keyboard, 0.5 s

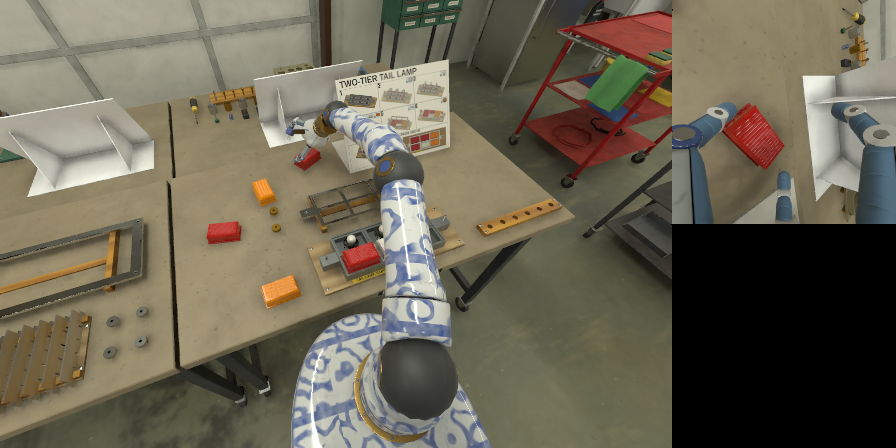R -114 618 834, -46 73 50, 30 -40 87, 117, tips 0 -66 147, 58 33 147, -58 33 147. Base. Camera 1547, 0 79 61, 100 0 0

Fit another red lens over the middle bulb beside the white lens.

> a2 f31 w7 i2 q2 j2
